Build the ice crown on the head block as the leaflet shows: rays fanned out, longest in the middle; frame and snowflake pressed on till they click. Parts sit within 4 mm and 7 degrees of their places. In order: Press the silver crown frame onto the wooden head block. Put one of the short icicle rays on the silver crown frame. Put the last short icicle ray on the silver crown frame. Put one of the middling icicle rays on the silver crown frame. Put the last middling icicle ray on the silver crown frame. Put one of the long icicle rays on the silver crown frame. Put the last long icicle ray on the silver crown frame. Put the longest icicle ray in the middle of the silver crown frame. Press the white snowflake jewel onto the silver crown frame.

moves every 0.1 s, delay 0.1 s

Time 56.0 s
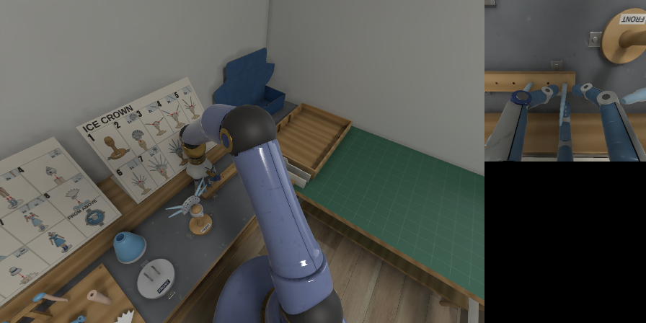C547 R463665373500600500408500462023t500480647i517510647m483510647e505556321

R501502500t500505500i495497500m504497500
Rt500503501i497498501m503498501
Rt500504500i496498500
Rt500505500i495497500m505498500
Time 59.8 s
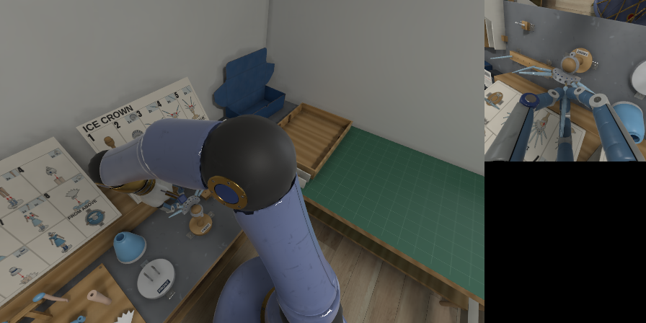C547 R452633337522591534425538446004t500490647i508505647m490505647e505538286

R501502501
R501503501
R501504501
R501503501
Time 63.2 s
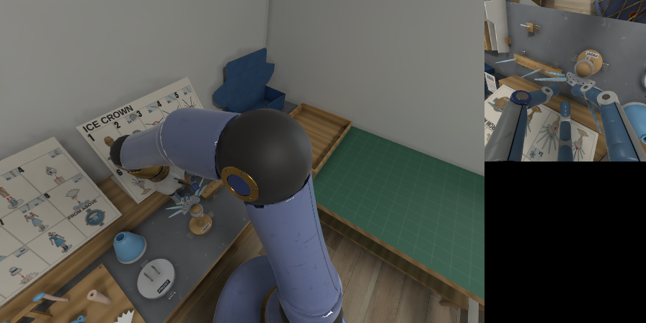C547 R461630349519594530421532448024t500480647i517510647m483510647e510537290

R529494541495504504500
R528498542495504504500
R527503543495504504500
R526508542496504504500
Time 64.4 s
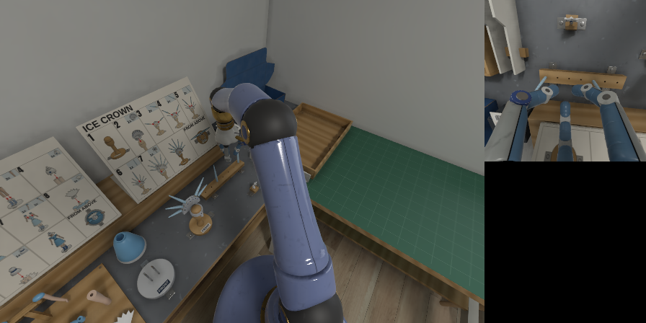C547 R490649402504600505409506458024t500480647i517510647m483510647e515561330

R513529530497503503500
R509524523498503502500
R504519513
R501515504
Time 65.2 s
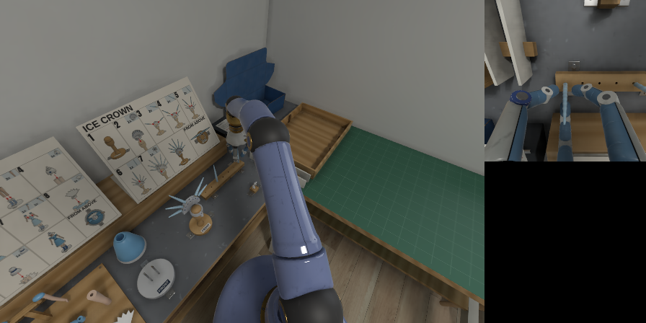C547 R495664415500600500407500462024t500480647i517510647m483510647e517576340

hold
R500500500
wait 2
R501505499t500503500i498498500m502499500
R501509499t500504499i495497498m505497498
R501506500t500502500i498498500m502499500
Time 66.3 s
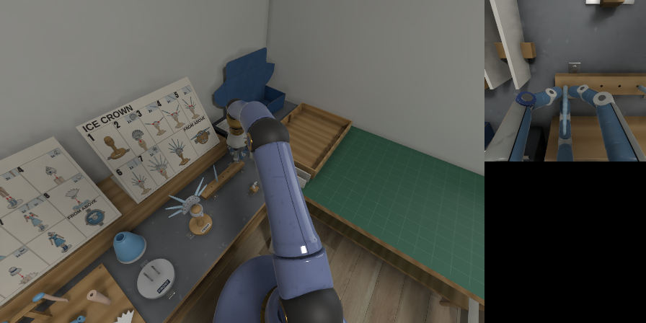C547 R495666414500600500407501462011t500487647i512506647m488507647e517577341

Rt500505500i495498500m505498500
Rt500505500i495497500m505497500
Rt500501499i498498498m502498498
Rt500503498i495497497m505497497
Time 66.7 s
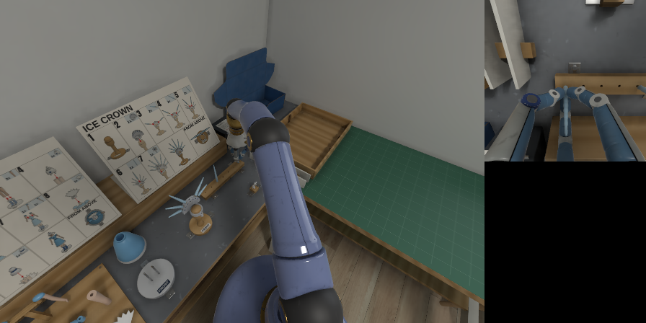C547 R495666414500600500407501462005t500490647i509505648m491506648e517576341

hold
hold
R499486499
R497472498499500501500
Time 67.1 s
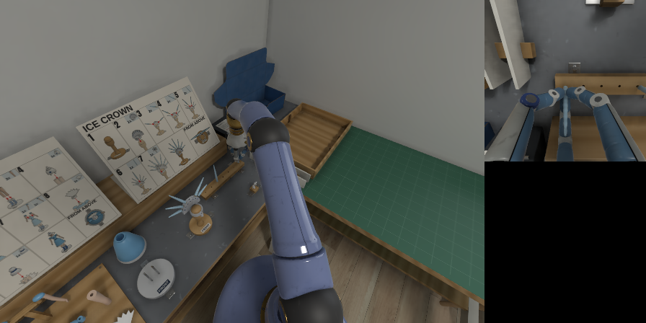C547 R495664414500600500407501462004t500490647i509505647m491505647e517575340

R487465491498502502500
R475465484497503502500
R469465479496503502500
R467466477495504503500
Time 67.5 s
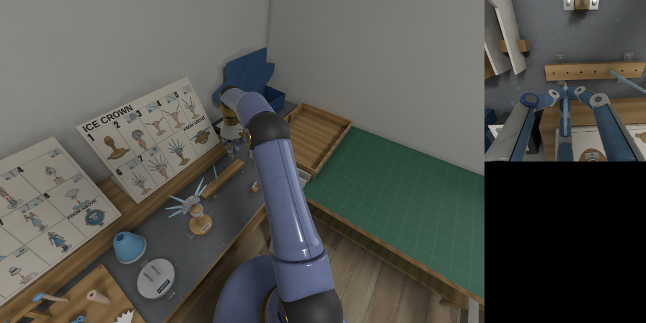C547 R486649408497600496406496465004t500490647i509505647m491505647e515569335

R468468475494504503500
R469470473494504503500
R472472468494505504500
R476475462494505504500
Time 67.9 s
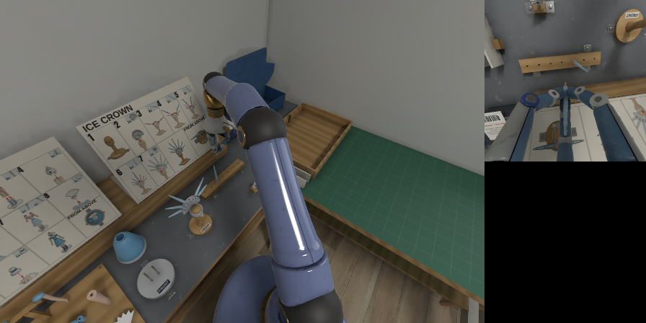C547 R472635395492599489404489472004t500490647i509505647m491505647e512562329

R481480457493505504500
R485486454492505505500
R490491451492506505500
R494493449493506504500
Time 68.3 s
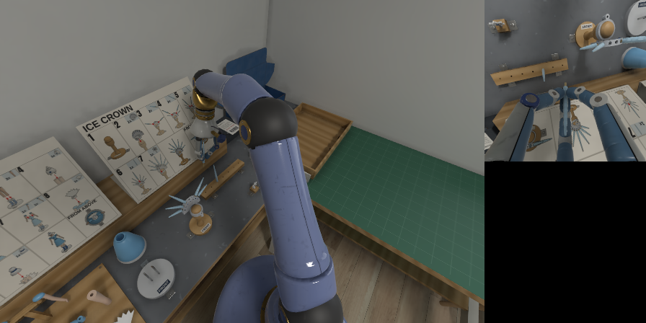C547 R465629374484597480404481482004t500490647i509505647m491505647e515550318

R496495450493505504500
R497497453493505504500
R497502464494503503500
R496507475496502502500
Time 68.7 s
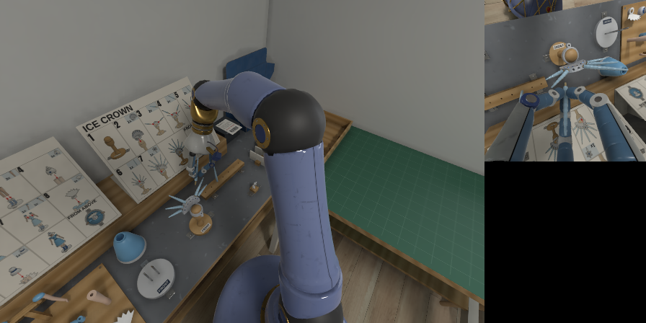C547 R464627356478594474404475490004t500490647i509505647m491505647e518543308

R496510486
R497510493
R499507497499500500500
hold
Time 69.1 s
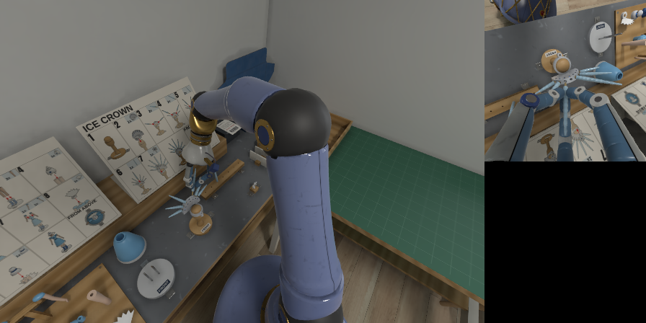C547 R463631350477593472404474492004t500490647i509505647m491505647e519541306

R500500500
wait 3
R500500500
hold
hold
R500502500501500501500
R500504500501501502500
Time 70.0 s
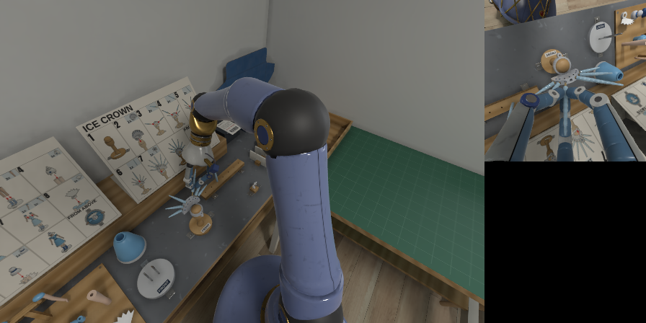C547 R463632350477593472404474492004t500490647i509505647m491505647e519541306

R500504499
R499503499
R499503499
R499503499
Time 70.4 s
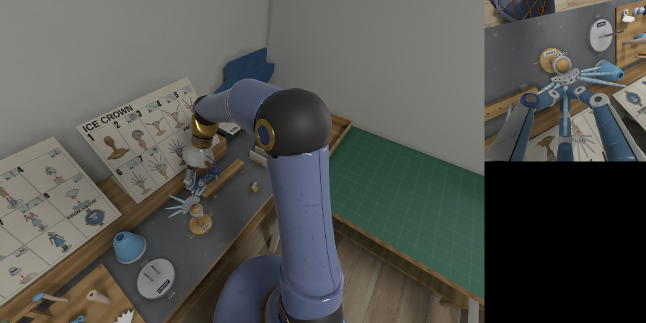C547 R462633350475593472404472493004t500490647i509505647m491505647e519541306

R500503499
R500503499
hold
hold
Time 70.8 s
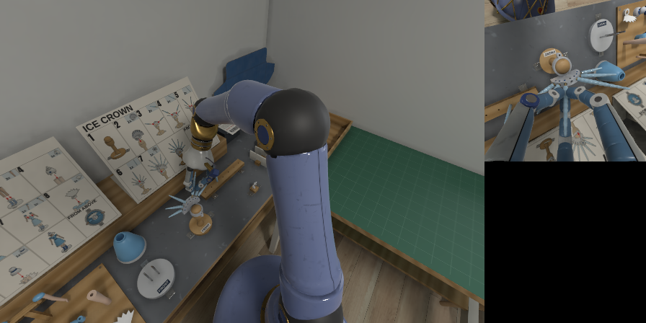C547 R462635350475593472404472493004t500490647i509505647m491505647e519542306

hold
R499501499501500500500
R499503498502500500500
R499504498
R499504498
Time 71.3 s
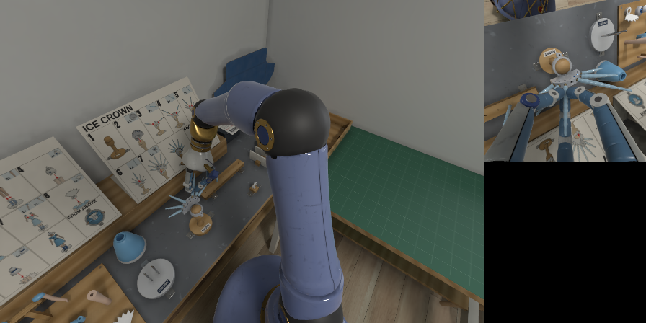C547 R462636349475593474404472492004t500490647i509505647m491505647e519541306

R499504499
R499503499
hold
Ri497498498m503499498
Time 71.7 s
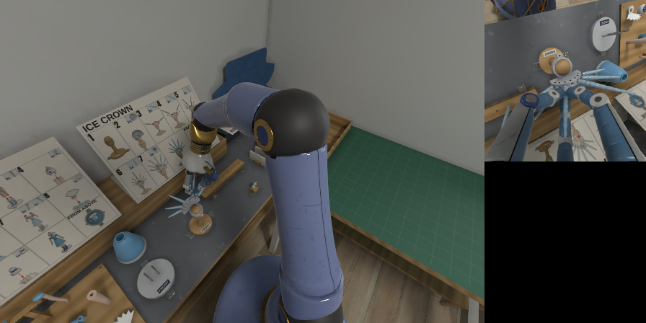C547 R461637349475593474404472492004t500490647i509505647m491505647e518541306

Rt500501500i499499500m501500500
Rt500499500i501500500m499500500
Rt500498500i501501500m499501500
Rt500498500i502501500m498501500
Rt500497500i502502500m498501500
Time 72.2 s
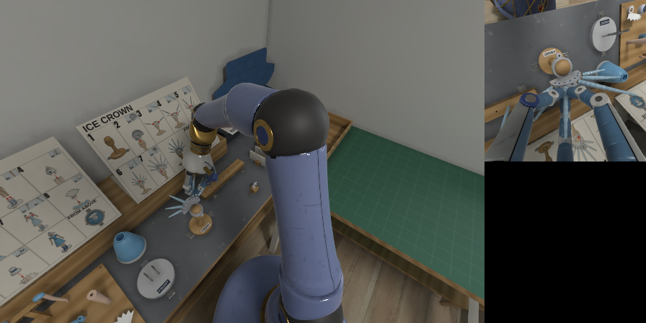C547 R461637349475593474404472492007t500489647i510505647m490506647e518541306

Rt500496500i503502500m497502500
hold
hold
hold
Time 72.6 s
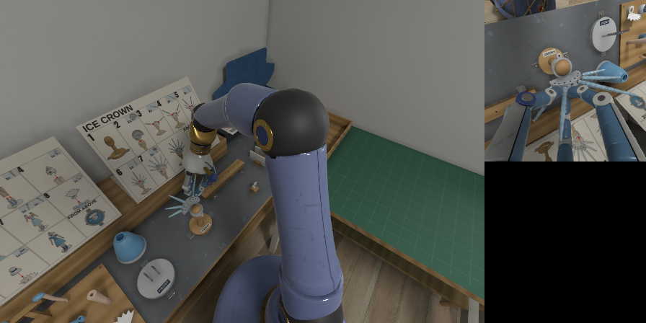C547 R461637349475593474404472492015t500484647i513508647m486508647e518541306

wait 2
R505490503t500495500i504503500m496502500
R511481508501499499500
R520480516505496497500
R527484523508493494500m498501500
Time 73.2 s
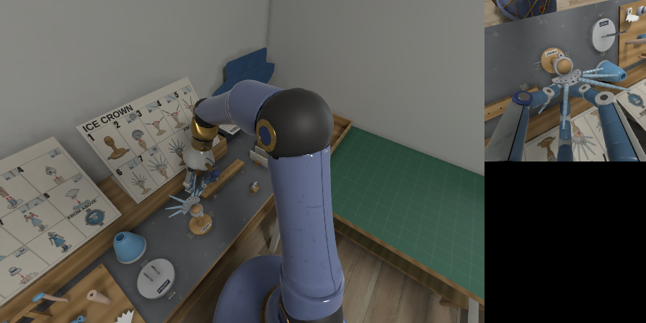C547 R464633350476594475404473491021t500481647i516509647m484509647e520541305

R526494529509491492500
R520506535510490492500e492507510
R510515540510491492500
R501521542509492493500
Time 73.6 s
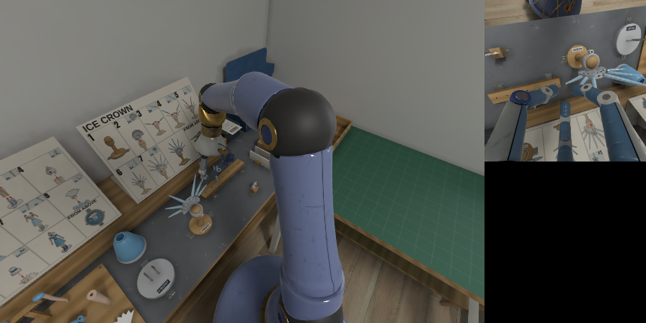C547 R474631364487598485404484476025t500479647i517510647m482510647e519541306

R496525542508493494500
R495528539508494494500
R496535529507495496500
R498542518505497498500
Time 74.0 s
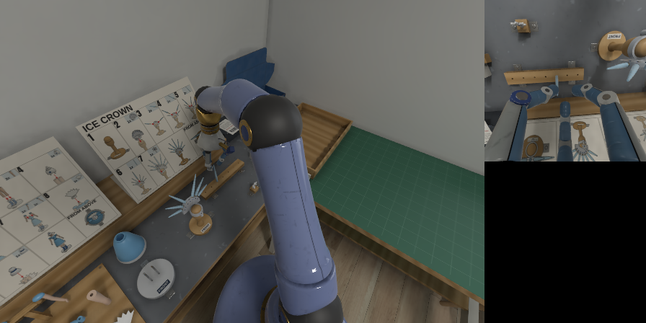C547 R474641382498600496406496465025t500479647i517511647m482510647e513550318

R499540508
R499535502
R500526500
R500517499
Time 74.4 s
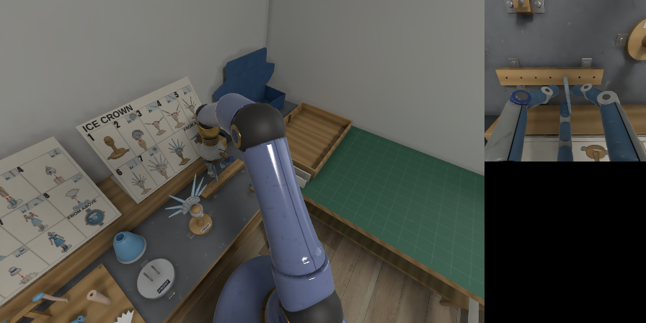C547 R473658387500600500407500462025t500479647i517510647m482510647e509558324

R500508499
R500503500
hold
hold
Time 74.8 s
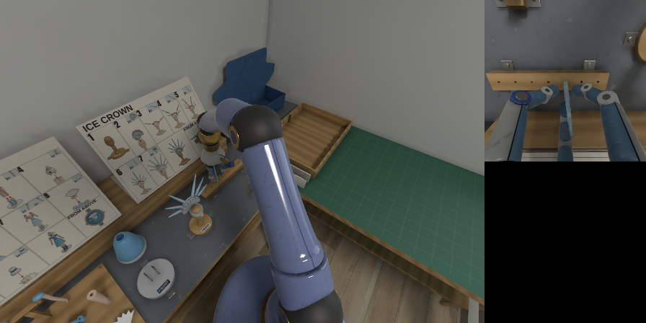C547 R473662387500600500407500462025t500479647i517510647m482510647e509559326

hold
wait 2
R500505498t500503500i498498500m502499500
R500509497t500504499i495497498m505497498
R500507498t500502500i498498500m502499500
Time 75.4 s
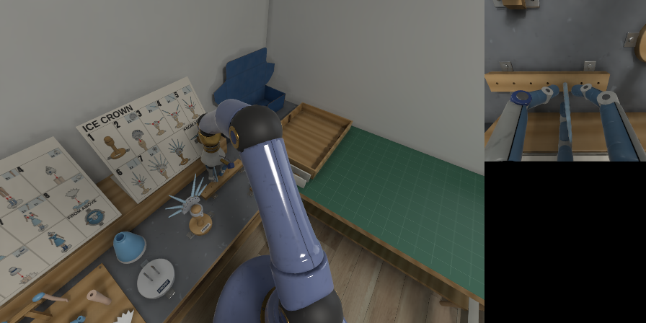C547 R473664386500600500407500462022t500481647i517510647m483510647e508559326

Rt500505500i496497500m504498500
Ri497498500
Rt500505500i495498500m504498500
Rt500505500i495498500m504498500
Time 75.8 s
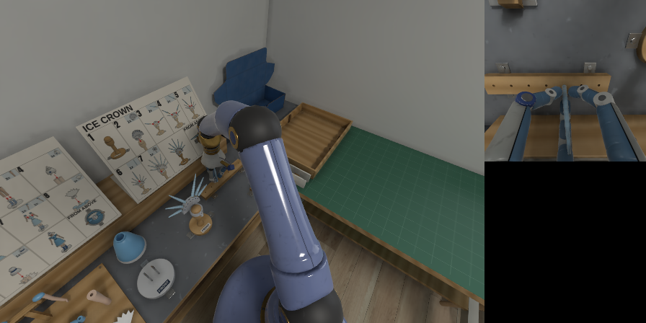C547 R473665386500600500407500462012t500486647i512507647m487508647e508560326

Rt500505500i496498500m504498500
Rt500505500i496497500m504497500
Rt500501499i499499499m501499499
Rt500503498i495497497m505497497
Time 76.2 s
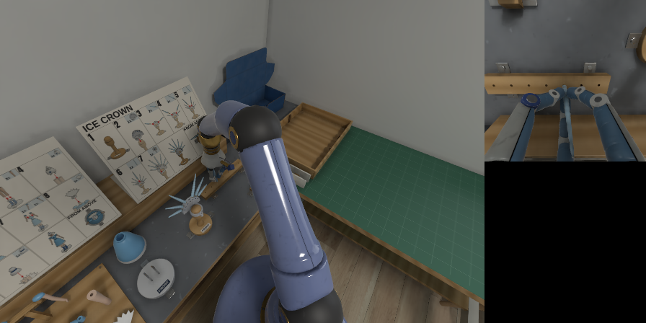C547 R473665386500600500407500462005t500490647i509506647m490506647e508560326

hold
hold
R499485499m504498498
R497470497i496498498
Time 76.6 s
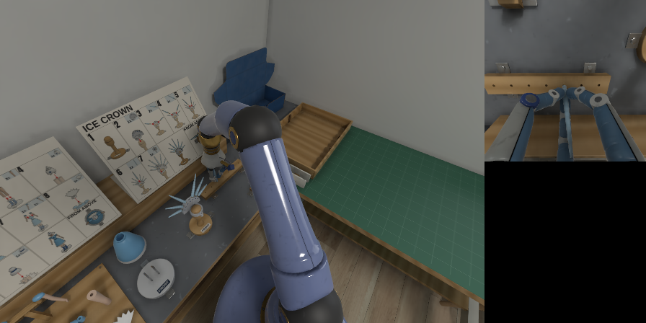C547 R473664386500600500407500462005t500490647i509505647m490506647e508560326

R490463486
R482462476
R477462471
R476463469
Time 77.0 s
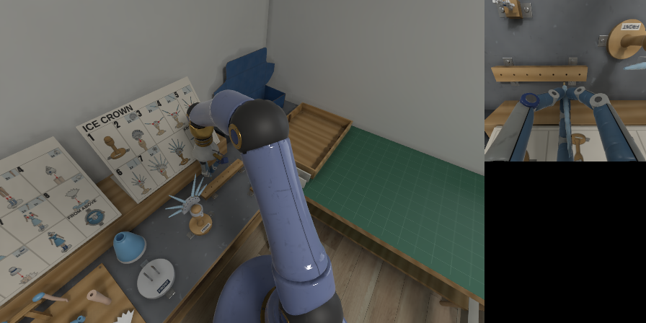C547 R466646377499600501407500462005t500490647i509505647m490506647e509550316

R476463469
R477463469498500500500
R477464468
R479466466
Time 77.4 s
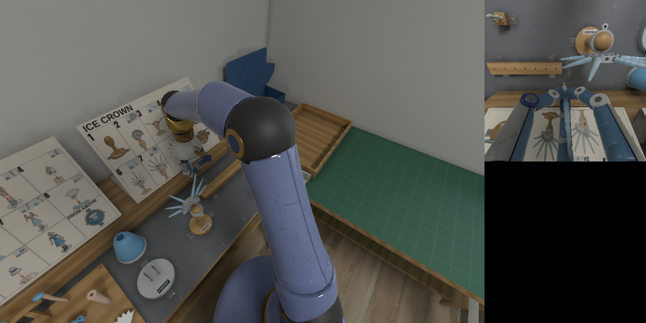C547 R457632364499600500407499462005t500490647i509505647m490506647e509545307

R491475461
R504486458
R510500467
R509510480498500500500
